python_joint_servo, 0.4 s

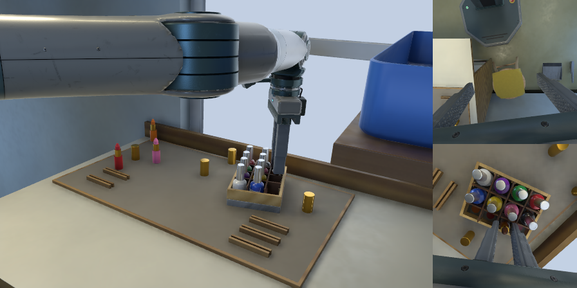R joints 92 59 -97 57 -87 87 -116, 652 -642 74, -1 -1 -100, 92 39 -1, 25. L joints 116 26 -73 128 -55 96 -72, 354 72 325, 0 0 -100, 0 100 0, 128. Torso joints 615. Base. Camera -109 -792 419, 87 34 -36, 38 -92 3
right.servo_j([1.609, 1.034, -1.696, 0.993, -1.512, 1.513, -2.019])
right.gripper.move(0.025)
left.servo_j([2.018, 0.454, -1.283, 2.238, -0.953, 1.675, -1.263])
left.gripper.move(0.128)
torso.move(0.615)
base.move(0.000, 0.000, 0.000)

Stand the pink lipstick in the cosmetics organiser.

right.servo_j([1.627, 1.038, -1.693, 1.002, -1.516, 1.529, -2.014])
right.gripper.move(0.030)
left.servo_j([2.018, 0.455, -1.282, 2.239, -0.953, 1.675, -1.262])
